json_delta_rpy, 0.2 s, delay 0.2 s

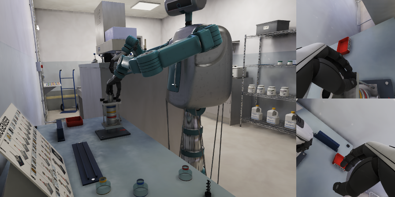R 417 -231 343, 0 0 -100, 100 8 0, 38, tips 14 20 124, 24 73 125, 7 73 125. L 455 -76 207, 0 0 -100, -73 69 0, 16, tips 18 -31 123, 23 -62 125, 6 -62 125. Base. Camera 490 1068 393, -20 -96 -18, -98 21 -3

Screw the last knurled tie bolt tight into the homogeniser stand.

{"left": {"rotation": {"roll": -0.2, "pitch": 0.1, "yaw": -18.3}, "grip": 0.16, "thumb": {"thumb_x": 0.0, "thumb_y": 17.0, "thumb_z": 5.2}, "index": {"index_x": 1.0, "index_y": -9.1, "index_z": 2.0}, "middle": {"middle_x": -0.2, "middle_y": -10.1, "middle_z": 3.0}}}
